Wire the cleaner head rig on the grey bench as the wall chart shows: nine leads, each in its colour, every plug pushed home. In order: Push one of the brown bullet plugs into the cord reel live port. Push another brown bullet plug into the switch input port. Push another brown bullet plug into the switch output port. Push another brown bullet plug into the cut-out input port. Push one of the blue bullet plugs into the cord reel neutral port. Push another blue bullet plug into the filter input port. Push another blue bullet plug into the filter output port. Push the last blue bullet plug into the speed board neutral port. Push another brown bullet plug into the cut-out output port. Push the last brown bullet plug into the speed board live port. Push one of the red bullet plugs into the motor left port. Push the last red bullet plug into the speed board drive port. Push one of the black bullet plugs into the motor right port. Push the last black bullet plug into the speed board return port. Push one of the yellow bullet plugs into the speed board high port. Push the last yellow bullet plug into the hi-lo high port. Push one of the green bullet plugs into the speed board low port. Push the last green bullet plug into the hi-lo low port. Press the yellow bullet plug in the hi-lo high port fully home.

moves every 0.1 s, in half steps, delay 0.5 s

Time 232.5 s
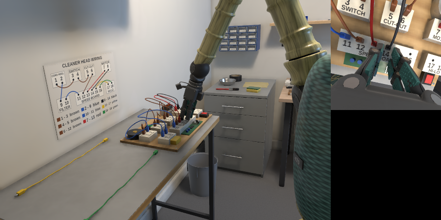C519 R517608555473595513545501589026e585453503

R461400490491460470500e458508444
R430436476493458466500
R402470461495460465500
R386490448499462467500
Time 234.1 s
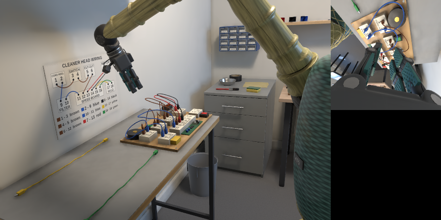C519 R455567525537590522450500587030e536476463

R427572466500468503500
R439562469500472503500
R451552476500476503500
R462538480500482503500
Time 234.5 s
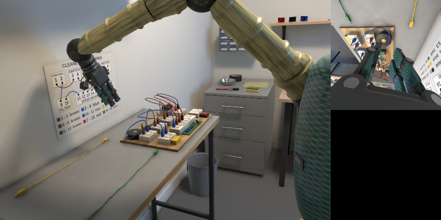C519 R433581514530590532426501567030e524489461

R472528485501488502500
R487516492500492500500
R496506498
hold
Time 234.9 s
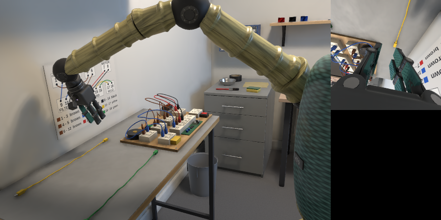C519 R419594507523590538414500550030e516499460

hold
R502504506509500496500
R504510517522500489500
R506518525533500484500
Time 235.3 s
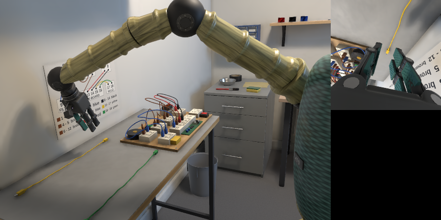C519 R416598505520590539411500545030e514503459

R509524533541500478500
R508526536547500477500e465580464
R507530534549500475500e464580484
R507532534549500475500e466580500
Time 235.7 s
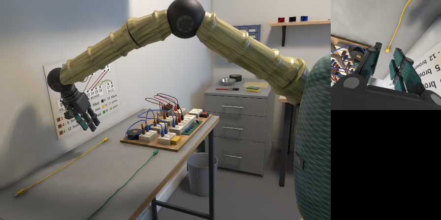C519 R416599507523586546411500545030e512506456

R508534536547500477500e470578506
R511540536538500481500e473574504
R512542538527498486500
R510536532517498493500
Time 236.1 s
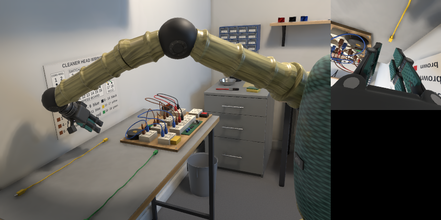C519 R418604515536561570411500545030e505522450

R509528520508500497500
R507516510
R503504505
hold
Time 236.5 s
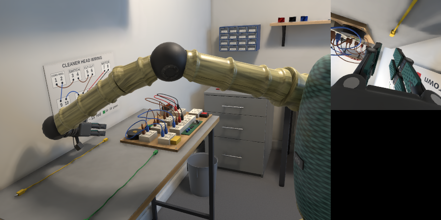C519 R420613523543534584411500545030e499537451

hold
R500512500500500500493
R500524500502502499500
R500526500
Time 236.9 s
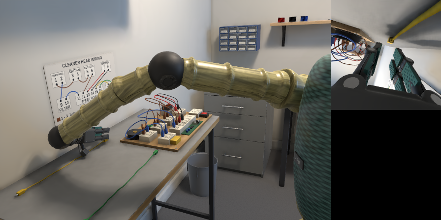C519 R421617526543531585411500545030e498540451

R500520500
R502508499
hold
R500506500
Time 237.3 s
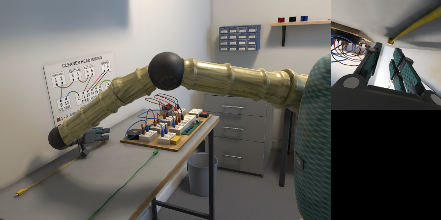C519 R421619526544530585411500546023e497542452

R500506500498500501477
hold
hold
hold
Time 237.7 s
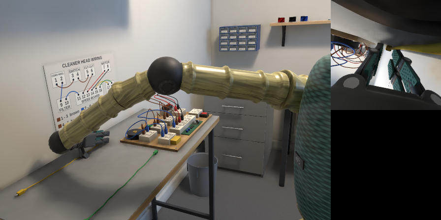C519 R421621526544530585411500546023e497544452

hold
hold
R501482502494500502500
R505456507487500506500
R509426520476502512500
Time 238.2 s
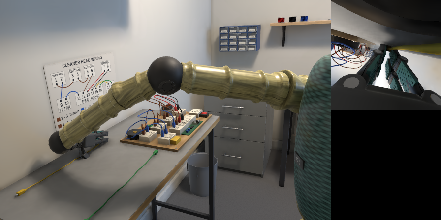C519 R421621526544530585411499546011e497544452

R516414537467502516500
R523422557459500522500
R531432571454500525500
R532436577451502525500
R534438579450502526500
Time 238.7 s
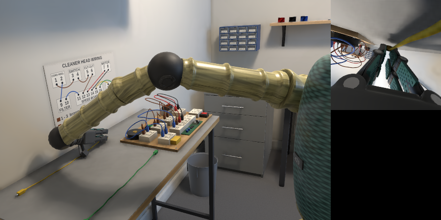C519 R421615527543537583411500546011e500533454

R535442578452508526500
R538442576452514526500
R538446571455518527500
R539448570458522527500
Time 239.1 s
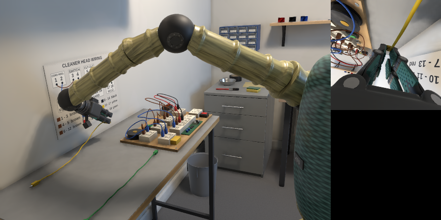C519 R427599540534567566411500546011e512504474

R539450570459524529500
R538452568460524530500
R538458568461524532500
R540464567463524534500
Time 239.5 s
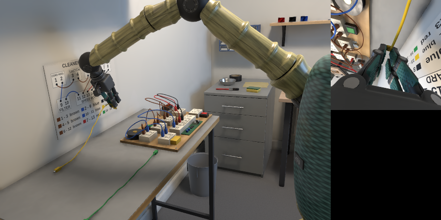C519 R435586557522591535415500552011e529488503

R552472571467524533500
R567476578472528530500
R579472584482532520500
R585466587494534509500
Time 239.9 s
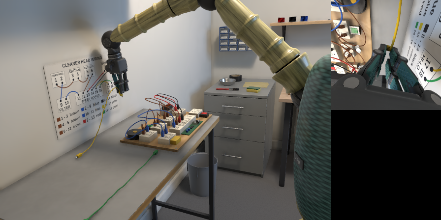C519 R443576573503600503425500566011e550482530

R588462587501534502500
R594464581502536499500
R602472555500540497500
R607486523500542497500e553440443
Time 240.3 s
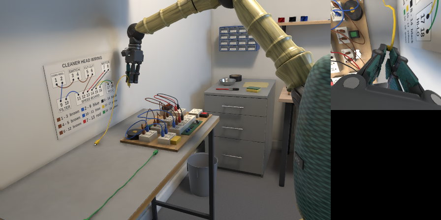C519 R456570589478596482440502580011e575482551

R591504470503538498500e536428411
R574516428502532496500e518424390
R570522405502530496500e492426366
R571524396500530497500e481434355
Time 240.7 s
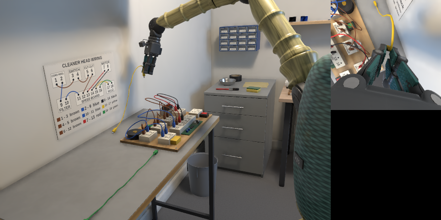C519 R476563608471595487464502593011e592475551

R573528392500532497500e477448352
R576534393499534498500e478458354
R574548397499534498500e467470352
R564564404499536498500e437488358
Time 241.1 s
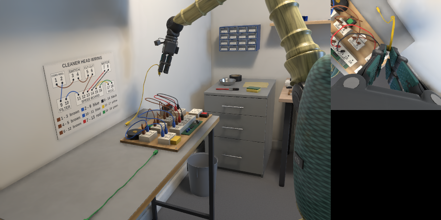C519 R495565600469595496491502600011e598459528

R547580421499536498500e411510384
R523596457499530498500e416522454
R505600487499522498500e440522523
R502588499499514498500e466518556
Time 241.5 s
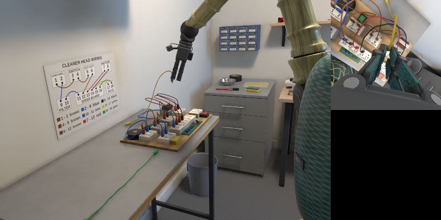C519 R511573577469595504517501599011e593449495

R500570497e484514560
R499548496500502500500e494512551
R500530497500502500500e497506534
R500514500e500502517
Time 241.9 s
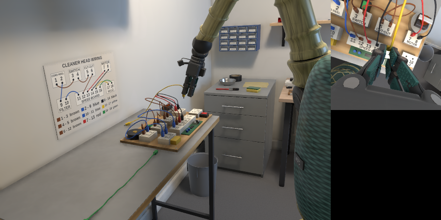C519 R520591563471595511541501591011e577452484

Re501500504
hold
hold
R502510499502500499500
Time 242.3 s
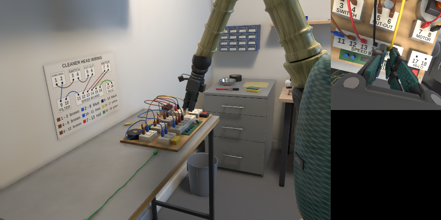C519 R520606563472595512545502589011e574455494

R502520499
R500520500
R500514500
R502514499
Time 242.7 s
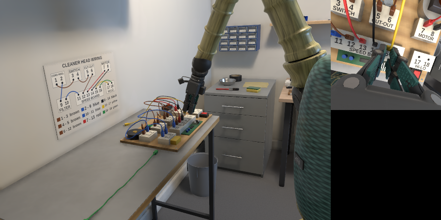C519 R519607563472595512545502589011e574455495

R500516500
R500520500500500500500
R500522500
R500518500
